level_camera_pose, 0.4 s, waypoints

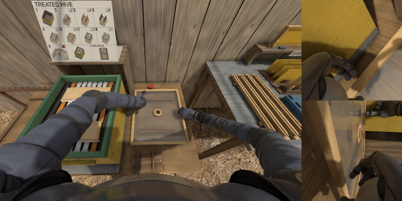R 256 770 445, -8 64 76, -100 -9 -3, 23, tips 15 20 124, 16 73 125, 6 43 74, -10 40 66, -21 39 59. L -138 769 440, 9 100 0, 95 -9 -30, 38, tips 15 -20 124, 23 -73 126, 6 -73 125, -10 -40 66, -21 -39 60. Base. Head 0 54. Camera 803, 0 81 58, 100 0 0
R564693361492564576400491497023t500500500i500500500m500500500r500500500l500500500 L465692360509600500595491470038t500500500i500500500m500500500r500500500l500500500 B500500500 E500500

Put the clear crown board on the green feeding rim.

R564696361492564576400491497023r500501500 L465695360509600500595491471038 E499499
